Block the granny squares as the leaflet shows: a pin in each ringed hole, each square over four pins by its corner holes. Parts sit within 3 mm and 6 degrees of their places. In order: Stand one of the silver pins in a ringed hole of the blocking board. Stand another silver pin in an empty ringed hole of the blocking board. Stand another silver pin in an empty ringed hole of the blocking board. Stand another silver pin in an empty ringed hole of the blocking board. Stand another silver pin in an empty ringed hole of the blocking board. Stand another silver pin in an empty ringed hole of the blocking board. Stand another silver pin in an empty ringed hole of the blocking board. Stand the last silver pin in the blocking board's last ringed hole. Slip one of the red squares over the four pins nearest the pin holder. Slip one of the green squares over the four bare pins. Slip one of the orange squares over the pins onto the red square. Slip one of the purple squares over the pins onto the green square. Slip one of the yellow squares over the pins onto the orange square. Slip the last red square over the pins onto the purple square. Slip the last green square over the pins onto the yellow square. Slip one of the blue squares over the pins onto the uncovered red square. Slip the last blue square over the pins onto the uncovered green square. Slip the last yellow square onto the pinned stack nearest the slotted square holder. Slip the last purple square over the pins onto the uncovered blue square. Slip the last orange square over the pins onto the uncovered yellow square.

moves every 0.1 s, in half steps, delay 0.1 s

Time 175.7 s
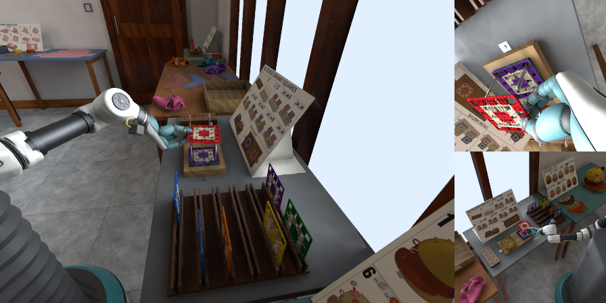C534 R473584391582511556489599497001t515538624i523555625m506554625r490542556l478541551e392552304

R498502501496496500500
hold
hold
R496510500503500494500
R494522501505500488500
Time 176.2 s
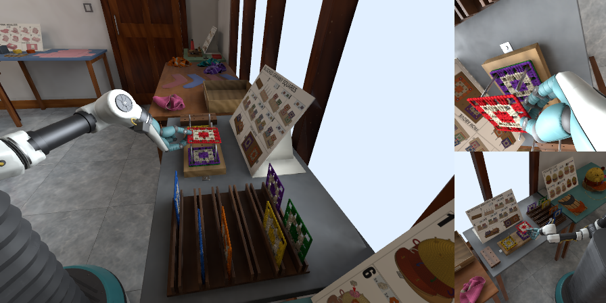C534 R473585392579514560490599491001t515538624i523555625m506554625r490542556l478541551e393552304

R491528501504500491500
R494522501
R497514499
hold
hold
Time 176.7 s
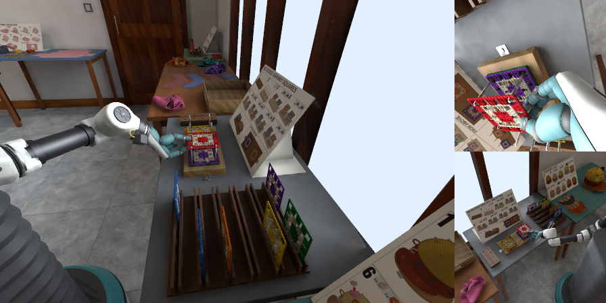C534 R472591392580508560495600493001t515538624i523555625m506554625r490542556l478541551e391553304

hold
R498502501499500505500
R500506500497500511500
R500508500497500515500
R500510500498500517500
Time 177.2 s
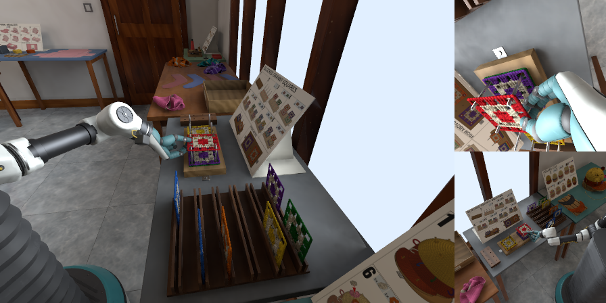C534 R473592392579511560492599492001t515538624i523555625m506554625r490542556l478541551e392552304

R501510502498500517500
R501510502496500516500
R500508500497500515500
R500506500498498513500t501510497i499495498m500496498r500501500
R498504501t500503499i500498499m500498499
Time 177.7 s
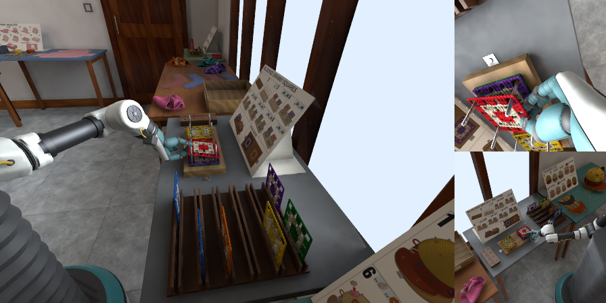C534 R473596392576525560476597490001t515538624i523555625m506554625r490542556l478541551e395552305

R498500501499500503500t500499500i500501500m500501500r500499500
Rt500497500i500503500m500503500r500499500
Rt500497500i500504500m500504500
hold
Rt500499500i500502500m500502500r500500501l500499501
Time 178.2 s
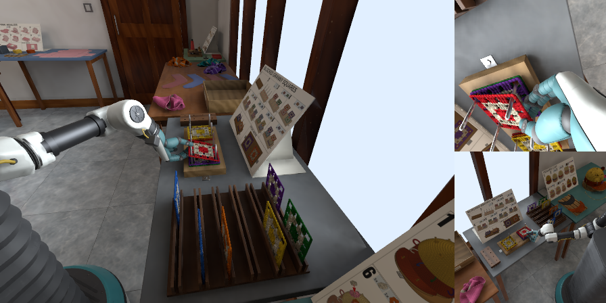C534 R473597392576527560474596490008t515535624i523558625m506558625r490542556l478541551e397552305

Ri500501500r500500503
R498496501498500501500m500501500r500499503l500498505
R497498499499500510500t500499500r500499507l500500504
R496498500497500518500m500501500l501499503
R490498499497500523500l501500502
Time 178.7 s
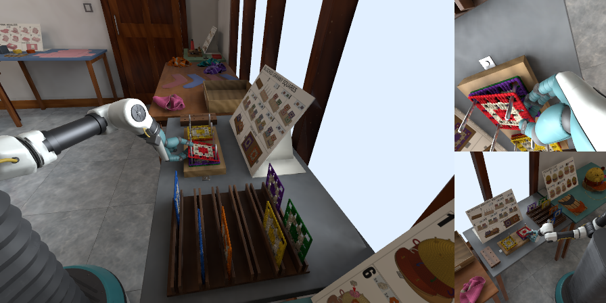C534 R473597392574531559470595489011t515534624i523560625m506560625r490540562l478540556e397551306

R486498499497500523500r500500502
R483502498496500521500l500500502
R483500498497500515500r500500501
R485500497499500510500l500500502
R487500498500500507500
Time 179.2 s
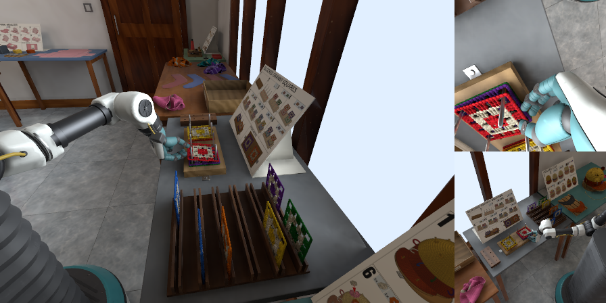C534 R470598392568544558455588487012t515533624i523560625m506560625r490540565l479539558e401551306

R495500499
R500498500
R503498501
R505496501
R505496501
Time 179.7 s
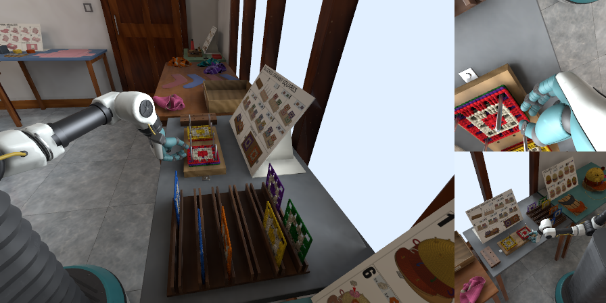C534 R469599391567546558452587487012t515533624i523560625m506560625r490540566l479539559e401551306

hold
R500498500
hold
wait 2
R489482497503506501500
R481466490509516499500t500496500i500505500m500504500
